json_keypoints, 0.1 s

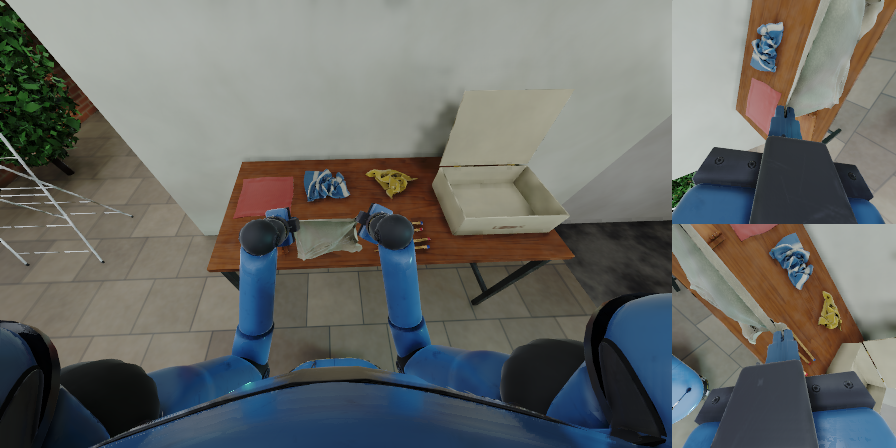R 521 -107 334, 71 13 -70, 67 -45 59, 2. L 520 113 333, 71 -13 -70, -71 -12 -69, 2. Base. Camera 104 -3 874, 60 -2 -80, -4 -100 0
{"right": {"points": [436.0, -122.1, 417.2, 513.3, -101.7, 327.0, 528.2, -111.8, 340.2]}, "left": {"points": [435.4, 129.1, 416.3, 512.3, 112.1, 325.0, 527.8, 114.8, 340.2]}, "base": [0.0, 0.0, 0.000]}

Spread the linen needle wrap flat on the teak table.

{"right": {"points": [436.0, -122.3, 417.0, 514.0, -102.8, 327.3, 527.3, -111.9, 339.2]}, "left": {"points": [435.3, 129.5, 416.2, 512.9, 112.8, 325.7, 527.4, 115.4, 339.9]}}
